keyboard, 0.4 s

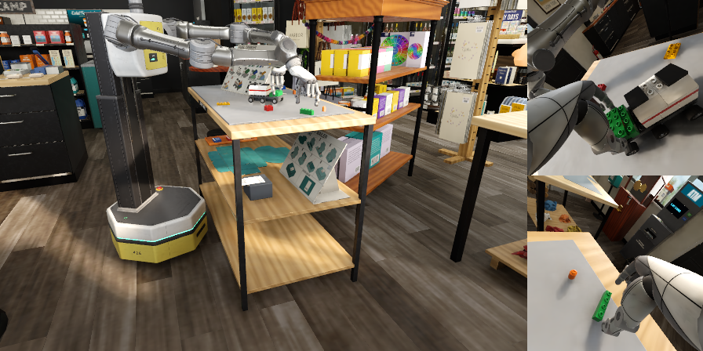R 178 256 1423, 0 100 0, 71 0 -70, 51, tips 11 5 134, 17 97 135, 7 47 80, -11 44 71. L 61 253 1714, -1 100 0, 39 0 92, 37, tips 13 -15 134, 17 -89 135, 7 -48 68, -11 -46 60. Base. Camera 1167, -1 38 92, 100 2 0

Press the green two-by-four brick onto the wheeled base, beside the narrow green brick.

L> r2 x15
